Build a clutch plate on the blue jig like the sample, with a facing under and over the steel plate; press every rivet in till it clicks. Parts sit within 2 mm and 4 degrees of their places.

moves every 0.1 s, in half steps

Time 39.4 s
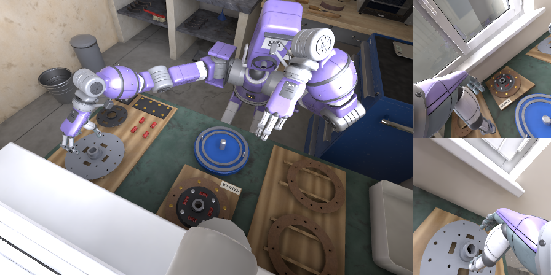C554 R405657354500600500437500422074t515502624i524588625m506592625r490540566e461638425 L554608342500600500550500587074t515498624i524412625m506408625r490460566e618610361

R500548500t500512500i500494500m500488500 L591552484501532498500t500488500i500513500m500512500
R500536500t500507500i500495500m500494500 L597556481501532498500t500486500i500511500m500512500
R500524500t500505500i500497500m500495500 L594556481501534498500t500489500i500505500m500511500
R500514500m500498500 L594556481503534497500t500497500i500502500m500505500e603552519
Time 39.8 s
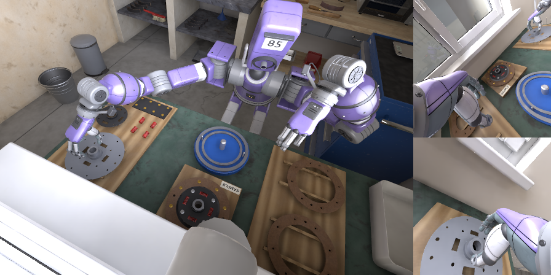C554 R405663354500600500437500422056t515511624i524581625m506583625r490540566e460645427 L573619339501600500569499572045t515484624i524424625m506423625r490460566e638623359

Rt501515499i499492500m500492499r500500498 L595556482503532497500t500498500i500501500m500503500e600546529
Rt500502500i500499500m500499500r500500499 L595554482501532498500t500498500i500503500m500502500e589548533
L594556481501534498500t500489498i499507499m500506498r500500498e582556534
Rm500502500r500500501 L591554481501534498500t500498500i500501500m500501500r500500499e572546542
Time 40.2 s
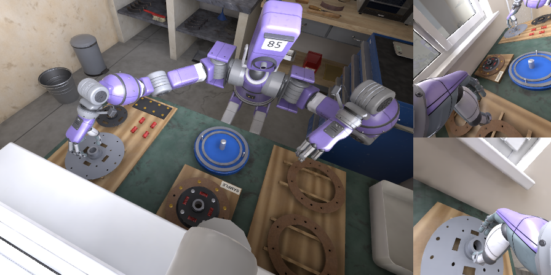C554 R405663353500600500437500422050t515515624i524579625m506580625r490540565e459646427 L593631335502600500584498554035t515478624i523429625m506427624r490460565e658633366

L592556483501532498500t500502500i500497500m501498500r500500501
Ri500501500 L594556481501532498500r500500501
L594556481501534498500i500498500
L595556482503534497500
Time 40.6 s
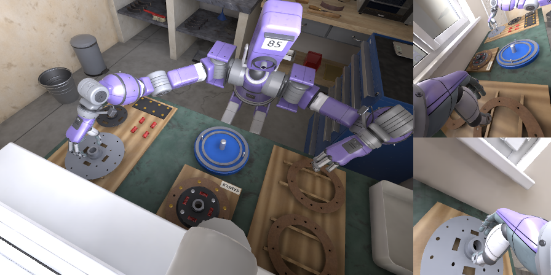C554 R405663354500600500437500422052t515514624i524580625m506580625r490540566e459645427 L612642331503600500594497533043t515482624i524425625m507424625r490460566e671641376

L592554483500532497500
L594554481500532497500
L592556483500534497500
L592560483501534498500
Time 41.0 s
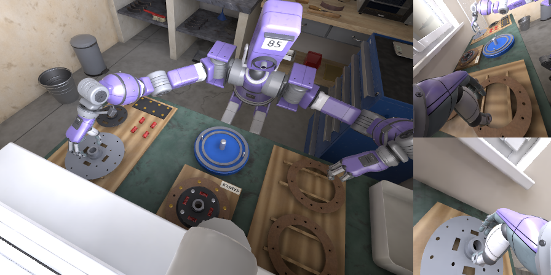C554 R405663354500600500437500422052t515514624i524580625m506580625r490540566e459645427 L632654328504600500599496510043t515482624i524425625m507424625r490460566e677644382

L584562483501534498500
L562556487500534497500
L539550492500532497500
L517540496500520497500
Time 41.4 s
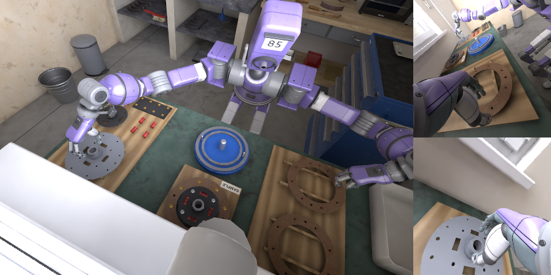C554 R405663354500600500437500422052t515514624i524580625m506580625r490540566e459645427 L643665325504600499599496488043t515482624i524425625m507424625r490460566e678646383

L506530500500508497500
L502516501
L500506500
hold
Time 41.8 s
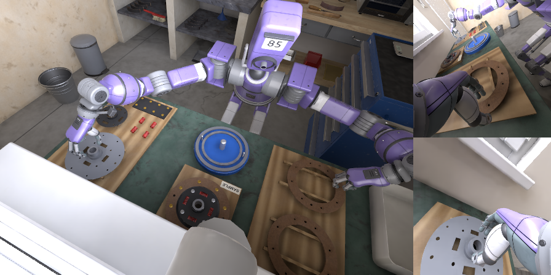C554 R405663354500600500437500422052t515514624i524580625m506580625r490540566e459645427 L644668325505600499599495486043t515482624i524425625m507424625r490460566e678647384

hold
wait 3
R499508502 L497510500
R500516503 L499522502
R500522503 L499526502
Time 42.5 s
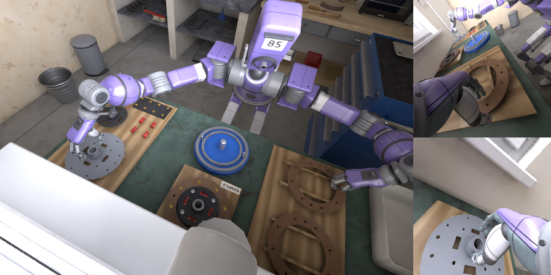C554 R405666354500600500437500422052t515514624i524580625m506580625r490540566e459647428 L643671326505600499599494486043t515482624i524425625m507424625r490460566e679647385

R502522501 L499522502
R500522500 L500516500
R500516500 L500512500
R500508500
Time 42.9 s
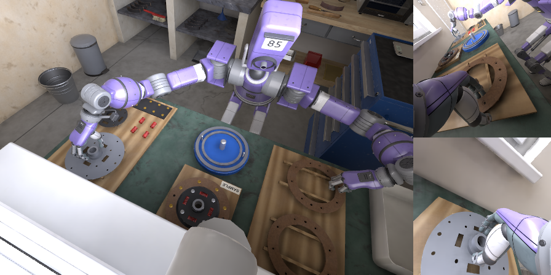C554 R405669354500600500437500422052t515514624i524580625m506580625r490540566e458650429 L643674326505600499599494486043t515482624i524425625m507424625r490460566e679647386

hold
L500500500
hold
Rt500503500i500497500m500498500 Lt500497500i500502500m500502500
Rt500505500i500495500m500495500 Lt500495500i500504500m500504500
Rt500505500i500495500 Li500504500m500504500
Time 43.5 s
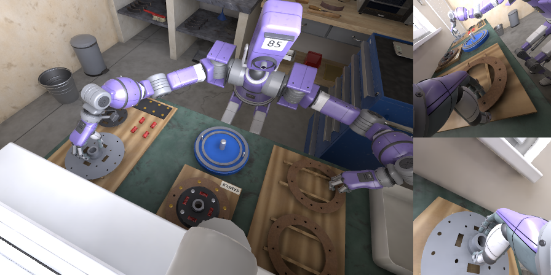C554 R405669354500600500437500422045t515517624i524577625m506577625r490540566e458650429 L643674326505600499599495486037t515478624i524427625m507427625r490460566e680647386

Rt500504500i500495500m500496500 Lt500496500i500504500m500504500
Rt500504500i500495500m500496500 Lt500497500i500505500m500504500
Rt500504500i500495500m500496500 Lt500497500i500499500m500504500
Rt500504500i500495500m500496500 Lt500502500i500499500m500504500
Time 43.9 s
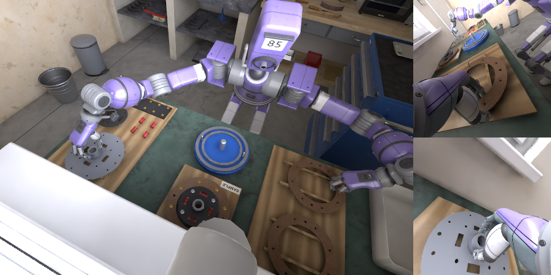C554 R405669354500600500437500422035t515522624i524571625m506572625r490540566e458650429 L643674326505600499599495486033t515477624i524428625m507431625r490460566e680647386

Rt500504500i500495500m500496500 Lt500497500i500503500m500501500
Rt500499500i500499500m500496500 Lt501489498i499507499m499504499r500500498
Rt500501499i500498499m501500500 Lt501481496i499510498m499506498r500500497
Rt500509498i499495499m500498499r500500499 Lt502479495i499510498m499508497r500500497
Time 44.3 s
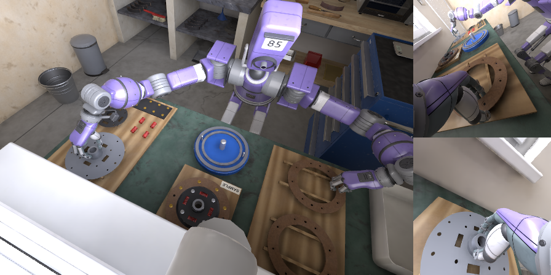C554 R405669354500600500437500422033t515521624i524569625m506570625r490540566e458650429 L643674326505600499599495486030t515475624i524430625m506432625r490460564e680647386

Rt501518496i499492498m500494498r500500497 Lt502479494i499511497m500510496r500500497
Rt502522495i498490498m499491497 Li498512497r500500497
Rt502520495r500500497 Lm500510497r500500497
Ri499490497r500500497 Lr500499497
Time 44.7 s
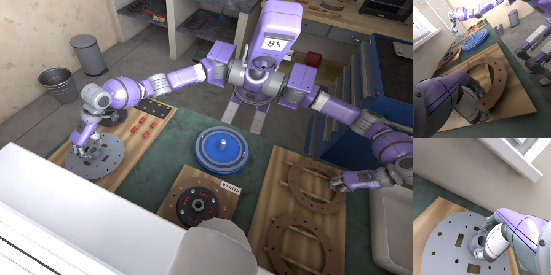C554 R405669354500600500437500422030t515524624i524568625m506569625r490540562e458650429 L643674326505600499599495486029t515475624i524431625m506432625r490459560e680647386

hold
Rr500500497 Lr500499497
Rt502520495 L500498500
Ri498491498r500501497 L500490500
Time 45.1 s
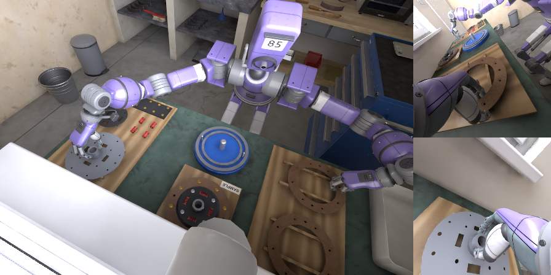C554 R405669354500600500437500422030t515524624i524567625m506569625r490540559e458650429 L643674326505600499599495486029t515475624i524431625m506432625r490458557e680647386

L500480500500496500500r500499499
L500468500500486500500
Rr500501498 L499456502499472502500
L495436503499466502500
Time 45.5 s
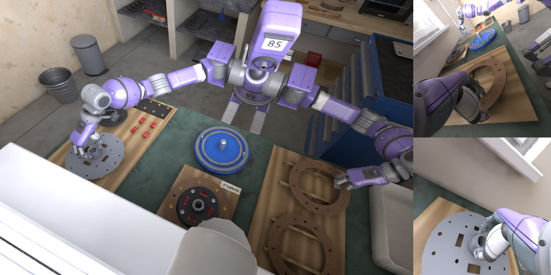C554 R405669354500600500437500422030t515524624i524568625m506569625r490542556e458650429 L643667326505600499600495499029t515474624i524430626m506432626r490457556e680646387

L485422508499466504500
L458432524499464504500
L429456541497464503500
L411478553499466502500
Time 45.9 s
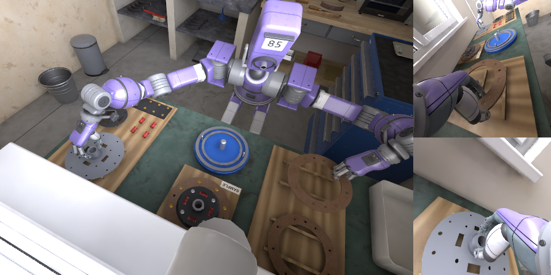C554 R405669354500600500437500422030t515524624i524568625m506569625r490542556e458650429 L633655332504600499597496524029t515474624i524430626m506432626r490457556e682644390

L407492554499466504500
L403500556499464504500
L403500556499464504500
L404502554499466504500
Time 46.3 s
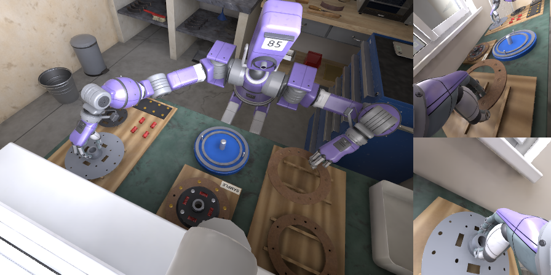C554 R405669354500600500437500422030t515524624i524568625m506569625r490542556e458650429 L613654343503600499588497548029t515474624i524430626m506431626r490457556e684643393

L404500554499466504500e481500467
Re500496500 L403500556499464504500e468498451
L403498556499464504500e455494434
L404500554499464504500
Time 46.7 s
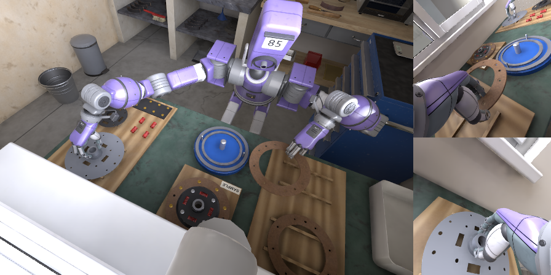C554 R405669354500600500437500422030t515524624i524568625m505569625r490542556e458650429 L593655354502600499573499568029t515474624i524430626m506432626r490457556e677643383

L403498553499464504500
L406498553499466504500
L406498556499466504500t502482495m500511495e379452420
Re500498500 L403498556499464504500e373422439
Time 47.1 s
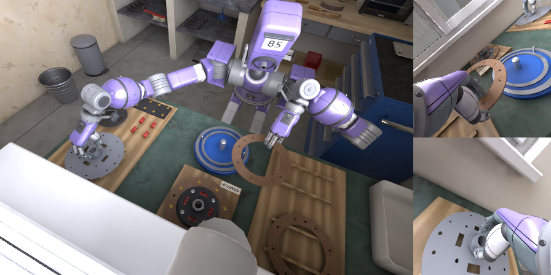C554 R405669354500600500437500422030t515524624i524568625m505569625r490542556e458650429 L574655366501600498555501584029t515474624i524430626m507432625r490457556e655637364

L406498556497464503500e367410458
L403500556497464503500e352408474
L404500554499466504500e355412495
L408498553499466504500e358424511
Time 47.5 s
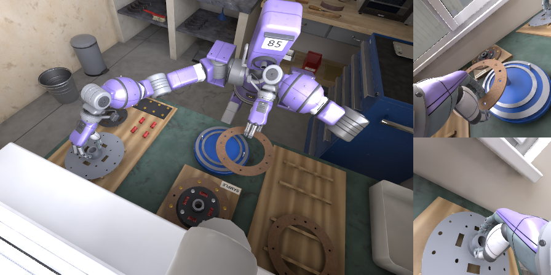C554 R405669354500600500437500422030t515524624i524568625m505569625r490542556e458650429 L554655377500600497532503595029t515475624i524430626m507432625r490457556e626619358

L439498537499476502500
L471500517499490502500
hold
hold
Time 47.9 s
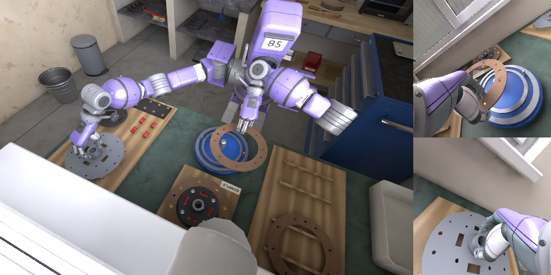C554 R405669354500600500437500422030t515524624i524568625m505569625r490542556e458650429 L548655380500600497525503597029t515475624i524430626m507432625r490457556e613613360

L500498500
hold
R500502500 L500500500
Re503496500 Le499494502
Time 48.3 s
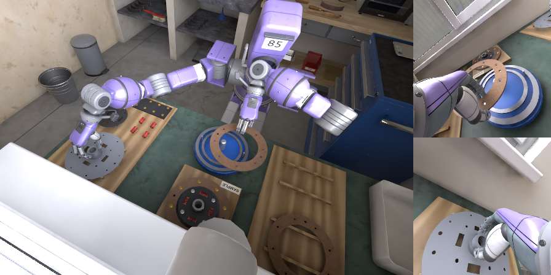C554 R405670354500600500437500422030t515524624i524568625m505569625r490542556e458650429 L548655380500600497525503597029t515475624i524430626m507432625r490457556e613613359

Re504490501 Le500490500
R500504500e505484504 L500500500e502486501
Re506482505 Le502484501
Re507478504 Le502480501
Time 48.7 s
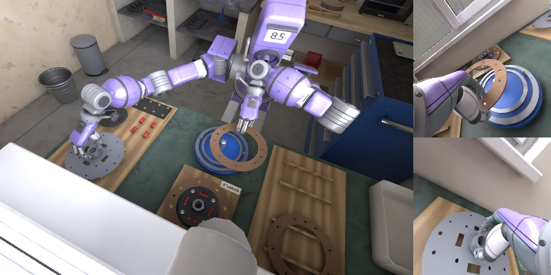C554 R405669354500600500437500422030t515524624i524568625m505569625r490542556e459647430 L548655380500600497525503597029t515475624i524430626m507432625r490457556e613611360

Re509476505 Le500480503
Re509474505 Le500478503
Re509472505 Le500478503
Re510470504 Le500476503
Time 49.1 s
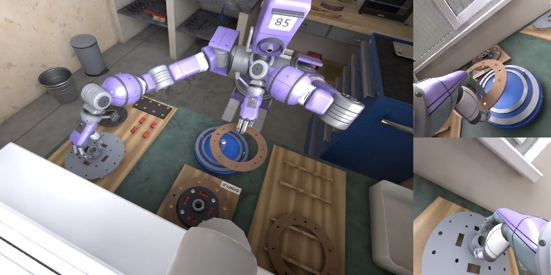C554 R405669354500600500437500422030t515524624i524568625m505569625r490542556e461641431 L548655380500600497525503597029t515475624i524430626m507432625r490457556e614606360

Re509470502 Le500478503
R500502500e510470501 Le499478502
Re508474499 Le499480502
Re508476499 L499498502e497482503
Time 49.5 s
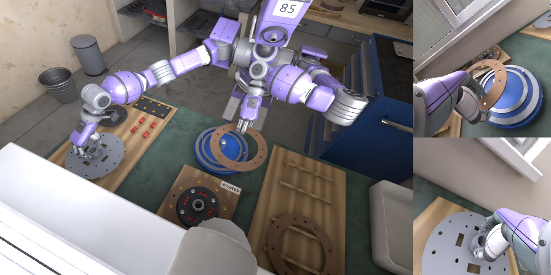C554 R405669354500600500437500422030t515524624i524568625m505569625r490542556e463635431 L548655380500600497525503597029t515475624i524430626m507432625r490457556e614602360

Re507478498 Le497484503
R500500500e506482500 Le499488502
Re503488500 L500498500
hold
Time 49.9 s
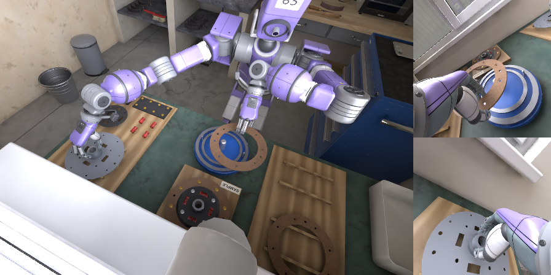C554 R405669354500600500437500422030t515524624i524568625m505569625r490542556e465631431 L548655380500600497525503597029t515475624i524430626m507432625r490457556e614600361

hold
hold
hold
L490498505500496500500e483488504
L479498511500492500500e462480510
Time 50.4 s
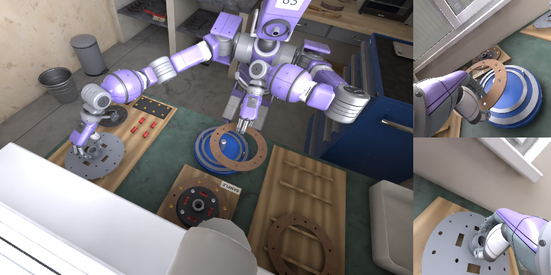C554 R405669354500600500437500422030t515524624i524568625m505569625r490542556e465631431 L547655381500600497524503597029t515475624i524430626m507432625r490457556e613599361

L466498521497490500500e441470515
L455500527497488500500e429458523
L441508534499486502500e414460531
L437518535499486502500e409484531
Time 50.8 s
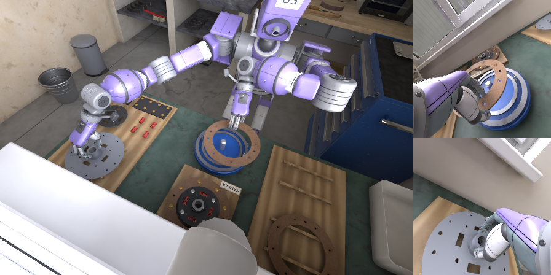C554 R405669354500600500437500422030t515524624i524568625m505569625r490542556e465631431 L538655386500600497516503599029t515475624i524430626m507432625r490457556e599592365

L452530527499486502500
Rt501519495m501491497r500501500 L474534514499488502500
L490532505499492502500
L499524502
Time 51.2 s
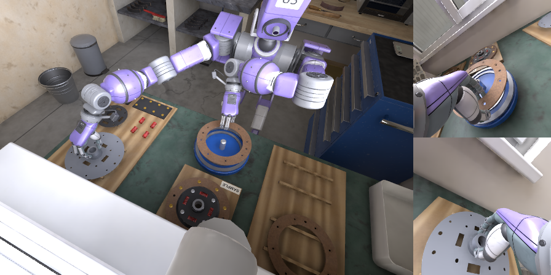C554 R405669354500600500437500422030t515524624i524568625m506569625r490543556e465631431 L531662390499600496507504600029t515475624i524430626m507432625r490457556e587595368

hold
L500504500t500481495i499512497
hold
hold
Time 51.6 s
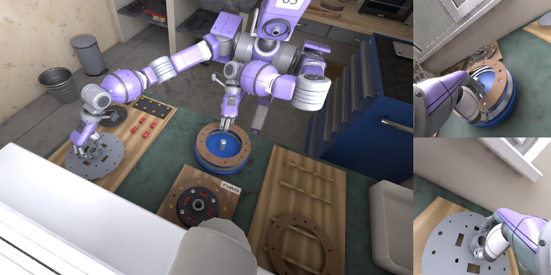C554 R405669354500600500437500422030t515524624i524568625m507569625r490543556e465631431 L531664390499600496507504600029t515475624i524430626m507432625r490457556e587596368

L500500503498502499500
L500502503498504499500
L499504502
L500504500
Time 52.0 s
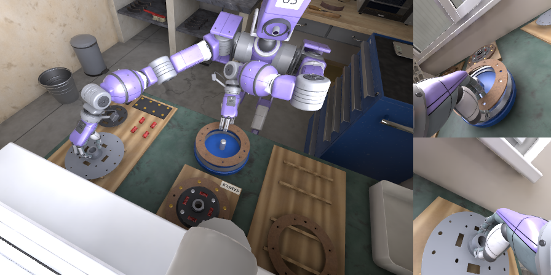C554 R405669354500600500437500422030t515524624i524568625m507569625r490543556e465631431 L531665390500600496509504600029t514475624i525431626m507432625r490457556e586597368

hold
hold
L500500500
Lt503482495
hold
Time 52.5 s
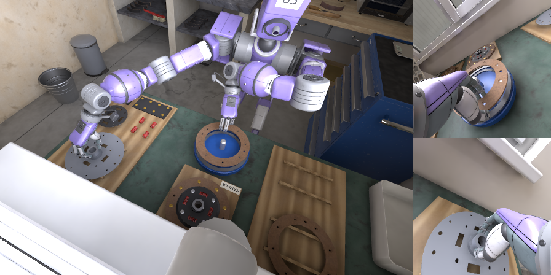C554 R405669354500600500437500422030t515524624i524568625m507569625r490543556e465631431 L531665390500600496509504600029t514475624i525431626m507432625r490457556e586597368

L500500500500498500500
L500502500500496500500
L498506499499496502500
L500508500
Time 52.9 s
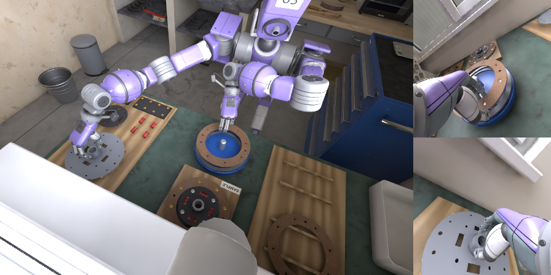C554 R405669354500600500437500422030t515524624i524568625m507569625r490543556e465631431 L531666390500600496507504600029t516475624i525431626m507432625r490457556e586598368

L500512500
L500516500
L500516500
L500512500
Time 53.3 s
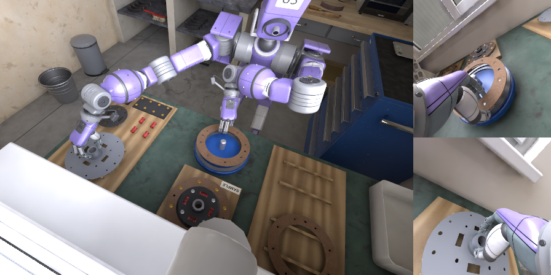C554 R405669354500600500437500422030t515524624i524568625m507569625r490543556e465631431 L531669390499600496507504600029t515475624i525431625m507433624r490457556e585599368

L500508500
hold
hold
hold
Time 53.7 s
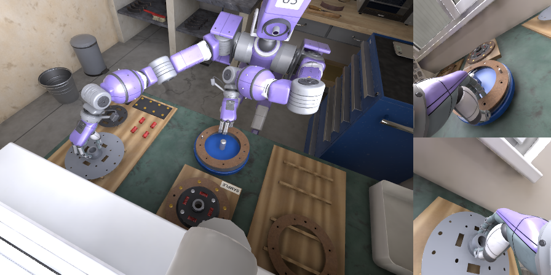C554 R405669354500600500437500422030t515524624i524568625m507569625r490543556e465631431 L531670390500600496507504600029t515475624i525431625m507433624r490457556e585600368

L500506500
L500514500
L500516500
L500512500e496502502
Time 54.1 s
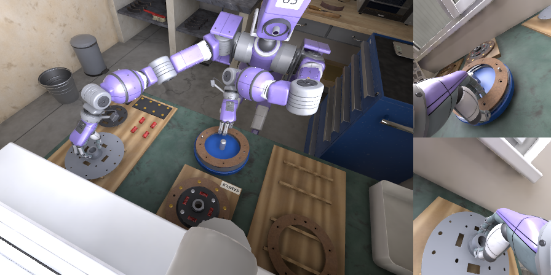C554 R405669354500600500437500422030t515524624i524568625m507569625r490543556e465631431 L531672390499600495507505600029t515476624i524431625m507433624r490457556e584601368

Le496502502
Re500502500 L500510503
Le496502502
L502508501501500498500
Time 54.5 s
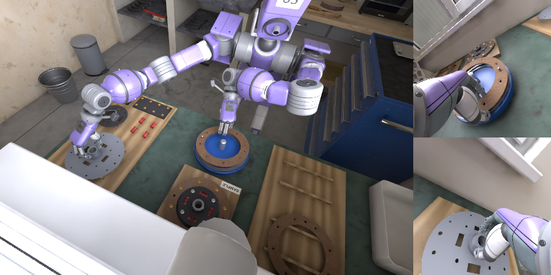C554 R405669354500600500437500422030t515524624i524568625m507569625r490543556e465631431 L531672390499600495506505600029t515476624i524432625m507433624r490457556e584601368

hold
hold
L500502500
Rt502519495m499490497 L502494501502500501500
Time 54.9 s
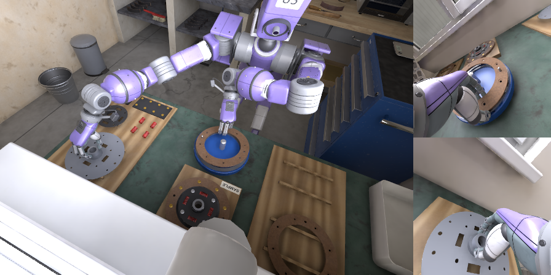C554 R405669354500600500437500422030t515524624i524568625m507569625r490543556e465631431 L531671390499600496506504600029t515476624i525432625m507433624r490457556e584600368

L500486500
L500482500503500503500t503479495m499509498
L501482498
L501486498500500503500
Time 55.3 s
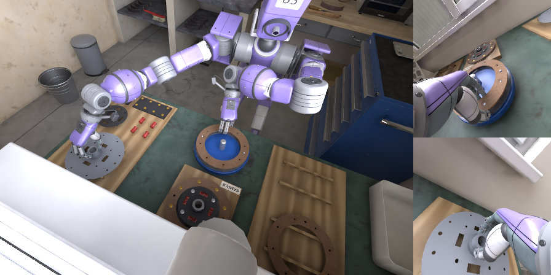C554 R405669354500600500437500422030t515524624i524568625m506569625r490543556e465631431 L531668390498600497507503600029t515475624i525431626m506432625r490457556e586599368

hold
hold
Lt503481495m500511495
hold
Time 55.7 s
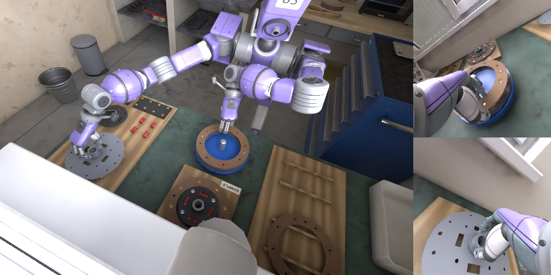C554 R405669354500600500437500422030t515524624i524568625m506569625r490543556e465631431 L531668390497600497507503600028t515475624i525431626m506432625r490457556e586599368

hold
L500502500
L500508500
L500512500
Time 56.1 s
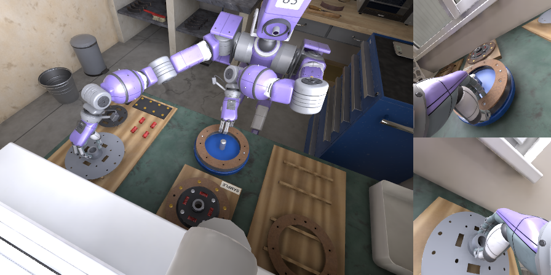C554 R405669354500600500437500422030t515524624i524568625m506569625r490543556e465631431 L531669390497600497507503600028t515475624i525431626m507432625r490457556e586599367

L500514500
L500512500
L500510500
hold
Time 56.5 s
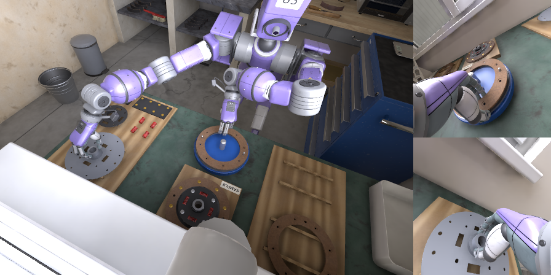C554 R405669354500600500437500422030t515524624i524568625m506569625r490543556e465631431 L531671390497600497507503600028t515475624i525431626m507432625r490457556e586601367

hold
L500500500
hold
Rt502523493i499489497m500489495 L500500500500500500500t502485497i498509498m500508497
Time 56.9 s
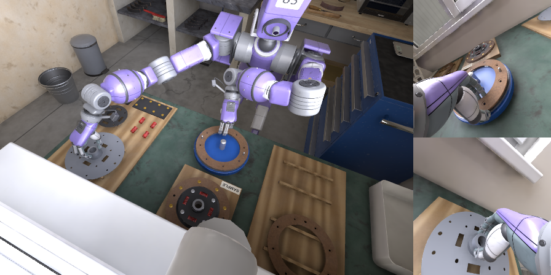C554 R405669354500600500437500422030t515524624i524568625m506569625r490543556e465631431 L531671390497600497507503600029t515475624i525431626m507432625r490457556e586601367

Rt503531489i498484496m500485494 Lt501495499i499503499m500503499
Rt504533488i498484495m500484493 Lt500501500i500499500m500499500
Rt504534487i497483495m499483493 L500500500t500501500i500499500m500499500
Lt500502500i500499500m500498500
Lt500502500i500498500m500498500
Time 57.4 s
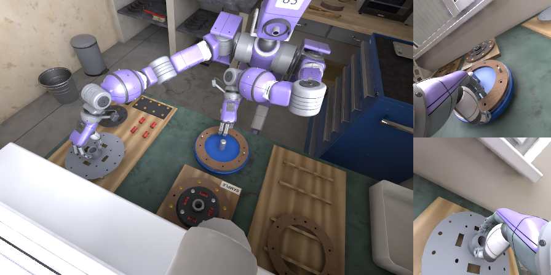C554 R405669354500600500437500422028t515525624i524567625m505569625r490543556e465631431 L531671390497600497507503600033t515478624i525429626m507430625r490457556e586601367

Lt500505500i500495500m500495500r500501502
Lr500501505
Lt500503500i499498500r500501505
Lr500501506
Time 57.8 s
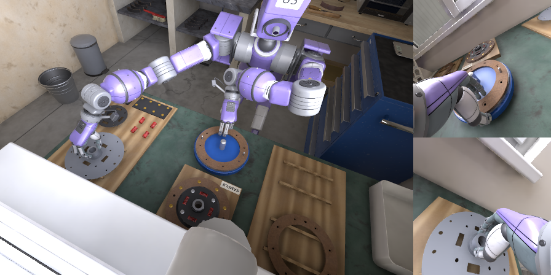C554 R405669354500600500437500422028t515525624i524568625m505569625r490543556e465631431 L531671390497600497507503600042t515482624i524424626m507425625r490458560e586601367

R500498500 Lr500501505
R500490500 L500492500r500501504
R500480500 L500480500
R500462500 L501466498
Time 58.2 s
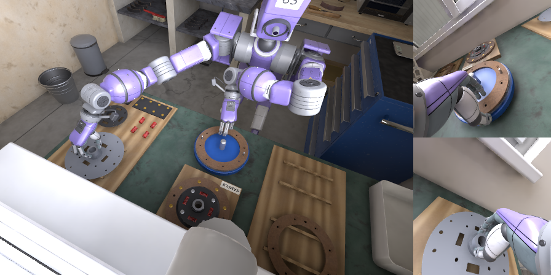C554 R405669354500600500437501422028t516525624i524568626m505569625r490543556e465631431 L531670390497600497507503600042t515482624i524425626m507425625r490460566e586600367

R503444500t502533487 L504456495e516466503
R514422499 L510444480e534462498
R530412502 L517436459e555462492
R560424505 L528452432500490500500
